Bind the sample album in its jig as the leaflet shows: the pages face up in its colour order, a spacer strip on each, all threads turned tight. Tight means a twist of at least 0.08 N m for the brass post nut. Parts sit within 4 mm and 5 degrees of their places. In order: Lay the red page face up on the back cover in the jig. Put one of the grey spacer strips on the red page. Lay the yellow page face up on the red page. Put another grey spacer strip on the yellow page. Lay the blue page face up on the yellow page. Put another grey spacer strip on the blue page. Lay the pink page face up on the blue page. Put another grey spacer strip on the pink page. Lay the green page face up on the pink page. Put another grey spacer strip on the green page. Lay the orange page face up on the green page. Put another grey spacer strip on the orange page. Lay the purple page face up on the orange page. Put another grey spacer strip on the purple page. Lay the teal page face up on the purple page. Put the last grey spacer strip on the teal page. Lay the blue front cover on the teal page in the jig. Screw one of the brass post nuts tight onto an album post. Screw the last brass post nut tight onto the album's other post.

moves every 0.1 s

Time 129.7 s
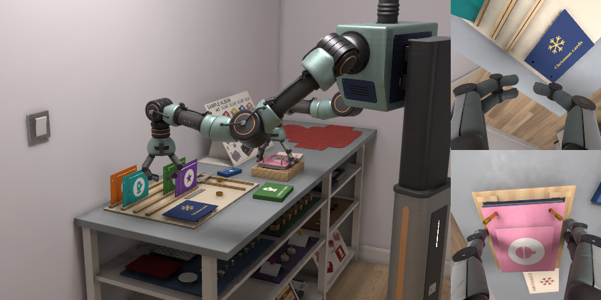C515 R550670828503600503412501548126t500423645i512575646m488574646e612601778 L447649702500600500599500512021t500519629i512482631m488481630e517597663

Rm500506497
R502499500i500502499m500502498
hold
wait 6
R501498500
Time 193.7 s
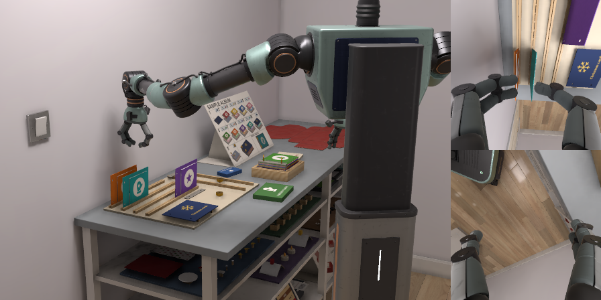C515 R618653810508600497452506587126t500419642i512580643m488580643e633596734 L419633749497600502588504452024t500521630i512480630m488480631e467577682

R500508498e500507502 L501508498e501510503
R501517499e500516502 L502517498e501519503
R501524499e500521502 L502524499e501525503
R501525500e500520502 L501524499e502524503
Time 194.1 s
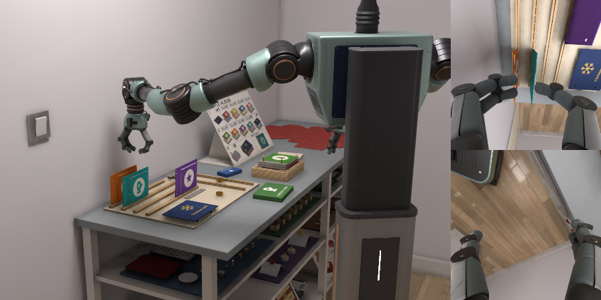C515 R617660810508600497452506587126t500419642i512580643m488580643e633601734 L419640748497600502588504452024t500521630i512480630m488480631e467583682

R501523499e500520501 L501522499e502524503
R502518499e500520501 L502518498e500522502
R501510498e499517501 L502510498e500517502
hold
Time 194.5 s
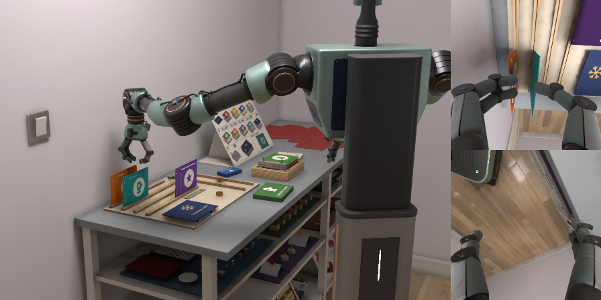C515 R617668810508600497452506587126t500419642i512580643m488580643e633610734 L419648749497600502588503452024t500521630i512480630m488480631e467592682

hold
hold
hold
hold
hold
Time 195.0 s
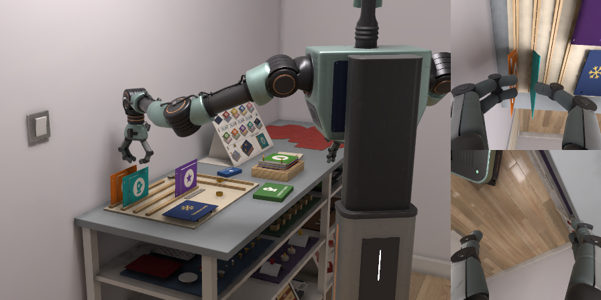C515 R617668810508600497452506587126t500419642i512580643m488580643e633611734 L419648749497600502588503452024t500521630i512480630m488480631e467592682

hold
hold
L492502503t500498499m500501499
L483508507t500495498i500502499m500502499
L484514508t500495500i500503500m500503500
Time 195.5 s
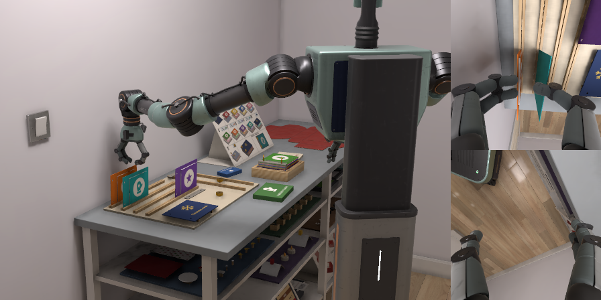C515 R617668810508600498452506587126t500419642i512580643m488580643e633611734 L415650750497600502588503452022t500520629i512481630m488481630e469593688

R501500500 L488517506500499500500t500499500i500501500m500501500
L494517503t500499499i500501499m500502499
L499515500t500502500i500500501m500500501
L501510498t500499500i500501500m500501500
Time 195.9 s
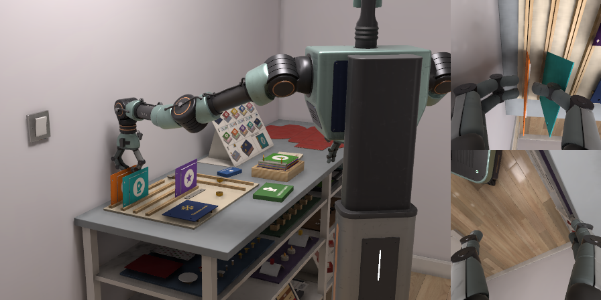C515 R617668810508600497452506587126t500419642i512580643m488580643e633611734 L412658752498600501588503453018t500518629i512482630m488483630e472593697

Lt500498499i500503499m500503499
Lt500500501i500500501m500501500
R501499499 Lt500499500i500501500m500502500
Lt500497499i500502499m500502499
Lt500495497i500505498m500504498
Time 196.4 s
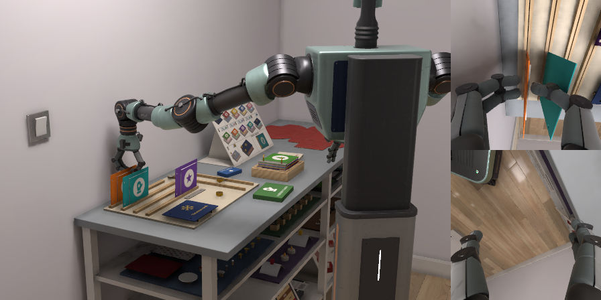C515 R617668810508600497452506587126t500419642i512580643m488580643e633611734 L412659752497600502588503453014t500516629i512484630m488485630e472593697

Lt500495498m500504499
Li500504499m500504499
Lt500501503i500501502m500501502
Lt500499503i500502502m500503502
Lt500498502i500503502
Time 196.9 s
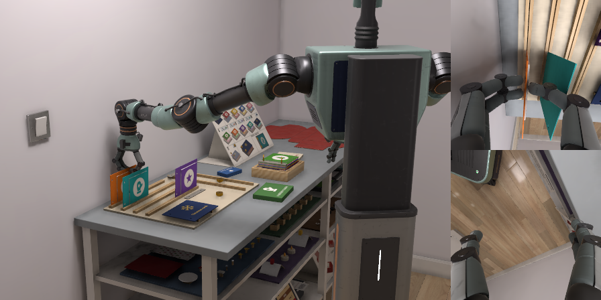C515 R617668810508600497452506587126t500419642i512580643m488580643e633611734 L412659752497600502588503453006t500512629i512488630m488489630e472593697

Lt500496501i500504501m500504501
Lt500496500i500505500m500505500
Lt500501500i500505500m500500499
Lt500498498i500502498m500502498
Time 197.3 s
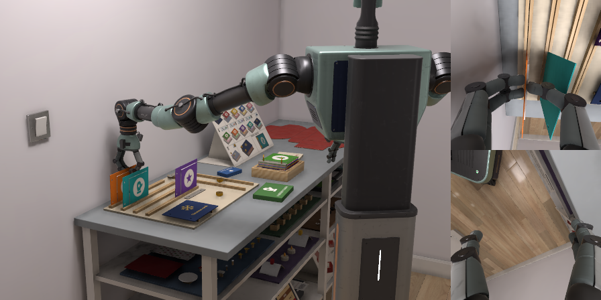C515 R617668810508600497452506587126t500419642i512580643m488580643e633611734 L412659752497600502588503453001t500510630i512492631m488492632e472593697

Lt500495496i500503497m500503497
Lt500493495i500503496m500505497
Lt500494496i500504497
Lm500505498
hold
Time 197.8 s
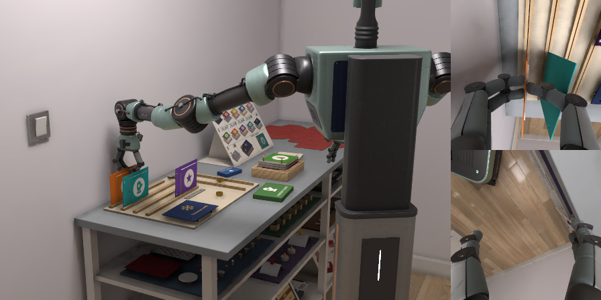C515 R617668810508600497452506587126t500419642i512580643m488580643e633611734 L412659752497600502588503453000t500509629i512492630m488492630e472593697

hold
R501497499 L501496499
R501490499e500490502 L501489499e501491503
R501481499e500482502 L502480499e500483502
R501475499e500477502 L502474498e500478501
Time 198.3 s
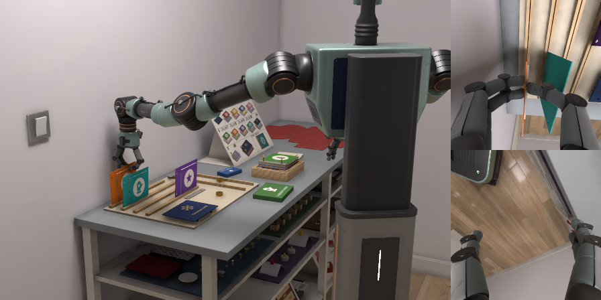C515 R617665810508600497452506587126t500419642i512580643m488580643e633607734 L411656752497600502588503453000t500509629i512492630m488492630e472590697

R501474498e500477501 L502473498e500478501
R501476498e500477502 L502475498e500478502
R501480499e500477502 L502479498e501479503
R501486499e501477502 L502486499e503480505
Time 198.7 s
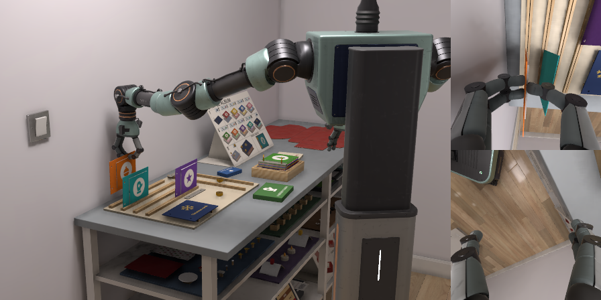C515 R617655810508600497452506587126t500419642i512580643m488580643e633599734 L412645752497600502588503453000t500509629i512492630m488492630e472581696

L502493499
hold
hold
hold
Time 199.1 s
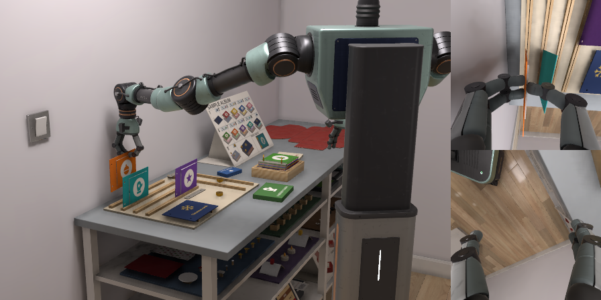C515 R617653810508600497452506587126t500419642i512580643m488580643e633596734 L412644752497600502588503453000t500509629i512492630m488492630e472578697

hold
Rt500496497i500504497m500504497 L502485497501500502500
L504471497502500504500
Rt500497498 L507457497503500506500
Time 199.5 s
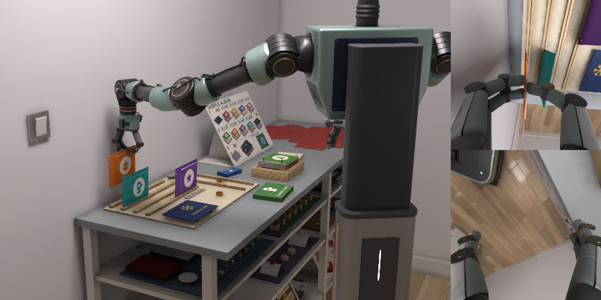C515 R617653810508600497452506587126t500416640i512582642m488582642e633596734 L412639752494600503588506453000t500509629i512492630m488492630e470579692

Ri500502499 L514452498504500506500
L529460505503498501500
L543476513502497494500
R500498499501497502500 L551485518501496491500
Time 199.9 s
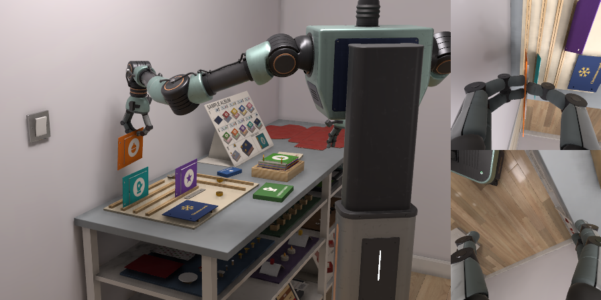C515 R617653810508600497452506587126t500415639i512584641m488584641e633596734 L422624754492599507589510455000t500509629i512492630m488492630e466575682

R498497498503493505500 L553488520500495491500
R496495496505490508500 L554490519500495490500
R496493495506487509500 L552491517500495490500
R495493495506486510500 L553493517500495490500
